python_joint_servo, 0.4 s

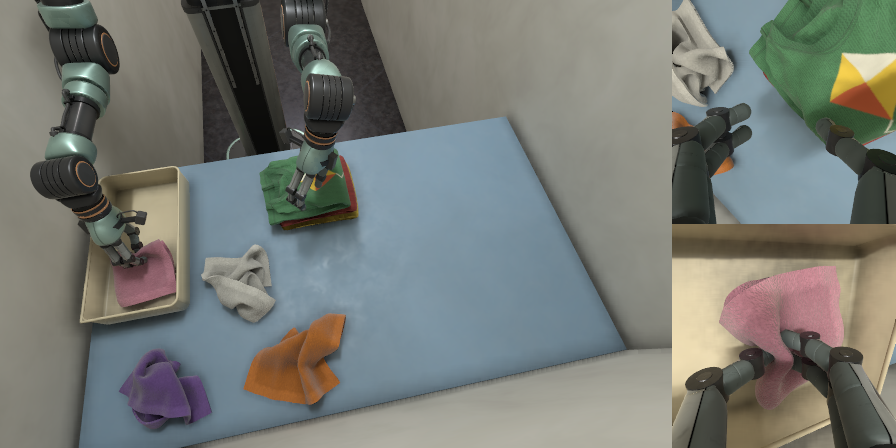R joints 13 6 81 8 -73 -1, 572 -276 57, 35 2 -94, 94 -1 35, 2, tips 0 -14 143, 12 4 146, -12 5 146. L joints 15 -7 95 7 -99 -42, 529 141 143, 17 -24 -96, -68 67 -29, 60, tips 0 39 146, 12 -38 147, -12 -38 147. Torso joints 801. Base. Camera 881 131 760, -39 8 -92, 20 98 0
right.servo_j([0.227, 0.106, 1.408, 0.132, -1.274, -0.019])
right.gripper.move(0.002)
right.move_thumb(0.000, -0.014, 0.143)
right.move_index(0.012, 0.004, 0.146)
right.move_middle(-0.012, 0.005, 0.146)
left.servo_j([0.258, -0.126, 1.656, 0.117, -1.736, -0.737])
left.gripper.move(0.060)
left.move_thumb(0.000, 0.039, 0.146)
left.move_index(0.012, -0.038, 0.147)
left.move_middle(-0.012, -0.038, 0.147)
torso.move(0.801)
base.move(0.000, 0.000, 0.000)

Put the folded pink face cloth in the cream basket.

right.servo_j([0.120, 0.113, 1.476, 0.141, -1.170, -0.007])
right.gripper.move(0.000)
right.move_thumb(0.000, 0.011, 0.129)
right.move_index(0.012, -0.017, 0.134)
right.move_middle(-0.012, -0.016, 0.134)
left.move_middle(-0.012, -0.039, 0.147)
